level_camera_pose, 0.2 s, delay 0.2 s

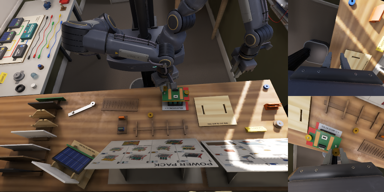R 27 670 417, 0 100 0, -92 0 -39, 24. L 374 677 484, 0 100 0, 17 0 -99, 27. Base. Camera 1659, -10 87 49, 99 11 0
R507668354500600500408500461024 L593669371500600500517500401027 B500500500

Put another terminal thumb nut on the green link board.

R507670354500600500408500461000
